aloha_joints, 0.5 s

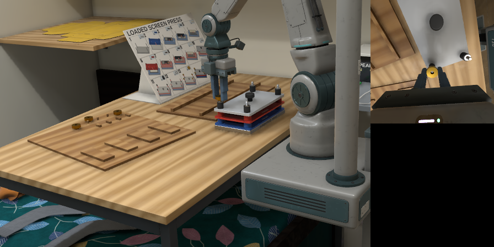R joints 22 11 9 126 -3 44 94, 424 -91 948, -1 0 -100, -96 26 0, 27. Torso joints 481. Base. Camera -539 1342 1461, 58 -75 -33, -80 -59 -7
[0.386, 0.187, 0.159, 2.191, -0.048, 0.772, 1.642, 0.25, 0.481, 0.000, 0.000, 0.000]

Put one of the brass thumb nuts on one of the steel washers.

[0.233, 0.185, -0.008, 2.191, 0.002, 0.767, 2.687, 0.00, 0.481, 0.000, 0.000, 0.000]
